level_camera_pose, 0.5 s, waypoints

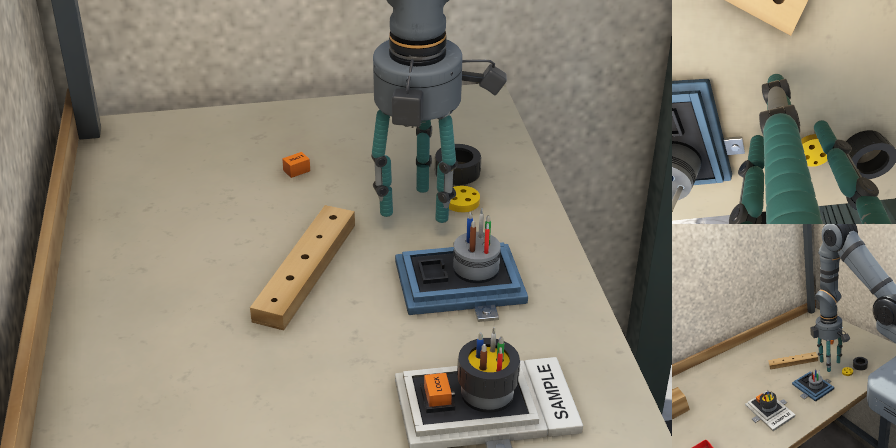R 69 780 1127, 0 100 0, -72 0 69, 63. Camera 1677, -2 59 81, 100 4 0
R517695532500600500428500569063

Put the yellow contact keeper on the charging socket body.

R523691536500600500404500529063
